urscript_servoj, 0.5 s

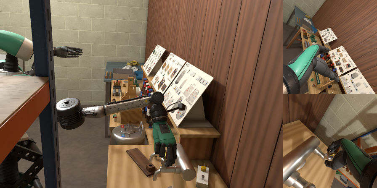R joints 98 77 -74 49 42 -96 77, 386 -784 1015, -1 0 -100, -38 -92 0, 33, tips 13 23 124, 24 70 125, 6 71 124, -9 40 60, -21 39 54. L joints 62 49 -17 144 32 -87 134, 475 147 1277, 72 -69 -8, -69 -72 2, 96, tips 15 12 123, 21 -106 124, 4 -106 125, -13 -107 122, -28 -104 102. Torso joints 224. Base. Camera -160 -1253 1494, 62 72 -31, 77 -64 6
servoj([1.7165, 1.3469, -1.2932, 0.8580, 0.7403, -1.6697, 1.3512]) # right
rq_move(168) # right
set_thumb([0.013, 0.023, 0.124]) # right
set_index([0.024, 0.070, 0.125]) # right
set_middle([0.006, 0.071, 0.124]) # right
set_ring([-0.009, 0.040, 0.060]) # right
set_little([-0.021, 0.039, 0.054]) # right
servoj([1.0869, 0.8597, -0.3030, 2.5082, 0.5570, -1.5171, 2.3444]) # left
rq_move(0) # left
set_thumb([0.015, 0.012, 0.123]) # left
set_index([0.021, -0.106, 0.124]) # left
set_middle([0.004, -0.106, 0.125]) # left
set_ring([-0.013, -0.107, 0.122]) # left
set_little([-0.028, -0.104, 0.102]) # left
set_torso([0.224])
set_base([0.000, 0.000, 0.0000])

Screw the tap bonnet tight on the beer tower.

servoj([1.6157, 1.6707, -1.2566, 1.1109, 1.2658, -1.1610, 0.3553]) # right
set_thumb([0.015, 0.023, 0.124]) # right
set_index([0.024, 0.071, 0.125]) # right
set_middle([0.007, 0.071, 0.125]) # right
set_ring([-0.009, 0.040, 0.062]) # right
set_little([-0.021, 0.039, 0.057]) # right
servoj([1.0876, 0.8589, -0.3050, 2.5069, 0.5557, -1.5169, 2.3443]) # left
set_base([0.000, 0.000, -0.0002])
